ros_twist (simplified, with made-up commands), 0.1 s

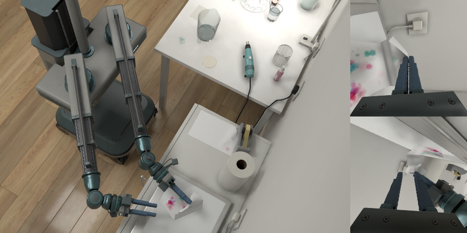R 676 -531 912, 91 37 -18, -40 88 -25, 29. L 783 -432 927, 97 -23 -12, 11 -3 99, 2. Camera 810 -786 2423, -16 40 -90, 87 49 6

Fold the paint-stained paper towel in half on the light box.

right_twist: {linear: {x: -0.035, y: 0.017, z: -0.015}, angular: {x: -0.57, y: -0.24, z: 0.09}}
right_gripper: {position: 0.029}
left_twist: {linear: {x: -0.049, y: -0.001, z: -0.038}, angular: {x: 0.02, y: 0.19, z: -0.26}}
left_gripper: {position: 0.000}
